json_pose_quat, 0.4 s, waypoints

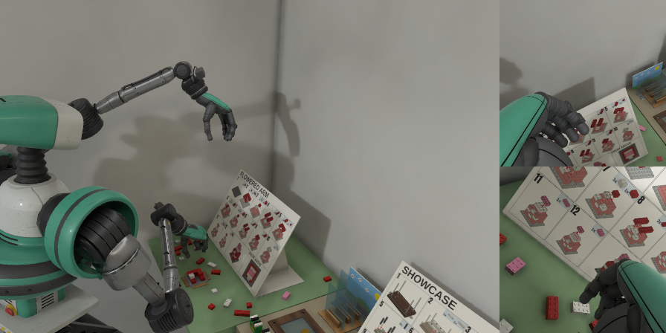R 486 -115 65, 6 -1 -100, 89 -45 6, 28, tips 15 17 124, 15 77 125, 6 43 73, -10 40 65, -21 39 59. L 509 -198 500, -27 -22 -94, -82 57 10, 45, tips 15 -17 124, 21 -77 125, 4 -77 125, -13 -77 122, -28 -80 109. Base. Camera -427 -862 878, 79 47 -38, 52 -85 3
{"right": {"position": [0.486, -0.115, 0.065], "rotation": [0.020, 0.851, 0.524, 0.023], "gripper": 0.028, "thumb": [0.015, 0.017, 0.124], "index": [0.015, 0.077, 0.125], "middle": [0.006, 0.043, 0.073], "ring": [-0.010, 0.040, 0.065], "little": [-0.021, 0.039, 0.059]}, "left": {"position": [0.509, -0.198, 0.500], "rotation": [0.175, 0.464, -0.868, 0.033], "gripper": 0.045, "thumb": [0.015, -0.017, 0.124], "index": [0.021, -0.077, 0.125], "middle": [0.004, -0.077, 0.125], "ring": [-0.013, -0.077, 0.122], "little": [-0.028, -0.080, 0.109]}, "base": [0.000, 0.000, 0.000]}

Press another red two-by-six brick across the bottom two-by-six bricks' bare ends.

{"right": {"position": [0.523, -0.012, 0.052], "rotation": [0.003, 0.829, 0.559, 0.012], "gripper": 0.034, "thumb": [0.015, 0.013, 0.124], "index": [0.015, 0.081, 0.125], "middle": [0.006, 0.044, 0.074], "ring": [-0.009, 0.040, 0.066], "little": [-0.021, 0.039, 0.060]}, "left": {"position": [0.509, -0.197, 0.500], "rotation": [0.176, 0.464, -0.868, 0.034], "index": [0.021, -0.078, 0.125], "little": [-0.028, -0.079, 0.109]}}
